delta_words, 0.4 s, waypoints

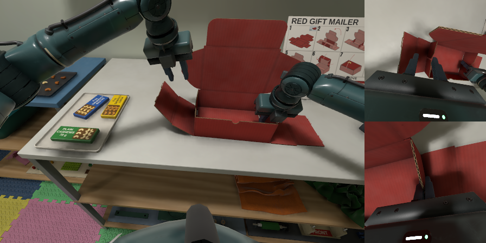R 276 378 415, 5 93 37, 99 -1 -13, 3. L -11 231 450, 22 91 34, 97 -19 -13, 34. Base. Head 5 43. Camera 395, 0 68 73, 100 0 0

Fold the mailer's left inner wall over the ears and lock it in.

R right 1 down 25 near 1 tipnear 2 tipright 1 close 3 L left 59 down 12 away 16 tipnear 2 tipright 15 B500500500
